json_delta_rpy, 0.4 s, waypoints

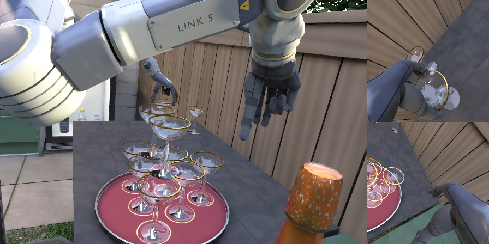R 441 -449 1016, 0 0 -100, 80 61 0, 96, tips 15 -12 123, 24 106 124, 6 106 125, -10 40 66, -22 39 59. L 541 303 867, 0 1 -100, -95 30 0, 85, tips 15 4 125, 24 -96 125, 6 -95 125, -9 -40 61, -21 -39 55. Base. Camera 137 -791 1141, 41 86 -30, 91 -39 13

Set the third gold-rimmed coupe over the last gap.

{"right": {"position": {"x": -0.2, "y": -0.3, "z": -0.4}, "rotation": {"roll": -0.1, "pitch": 0.0, "yaw": 0.4}, "thumb": {"thumb_x": 0.1, "thumb_y": 0.2, "thumb_z": 0.1}, "index": {"index_x": 0.0, "index_y": 0.3, "index_z": -0.1}, "middle": {"middle_x": -0.1, "middle_y": 0.0, "middle_z": 0.0}, "ring": {"ring_x": 0.0, "ring_y": -0.1, "ring_z": 0.0}, "little": {"little_x": 0.3, "little_y": 0.0, "little_z": -0.7}}, "left": {"position": {"x": -18.0, "y": -90.5, "z": 34.4}, "rotation": {"roll": -0.3, "pitch": 0.1, "yaw": -9.8}, "grip": 0.73, "thumb": {"thumb_x": 0.3, "thumb_y": -14.1, "thumb_z": 2.2}, "index": {"index_x": -0.9, "index_y": 8.3, "index_z": 1.0}, "middle": {"middle_x": 0.1, "middle_y": 7.5, "middle_z": -0.1}, "ring": {"ring_x": -0.1, "ring_y": -0.9, "ring_z": -3.6}, "little": {"little_x": -0.2, "little_y": -0.9, "little_z": -2.6}}, "base": {"forward": 0.2, "left": 0.0, "turn_left": 0.0}}
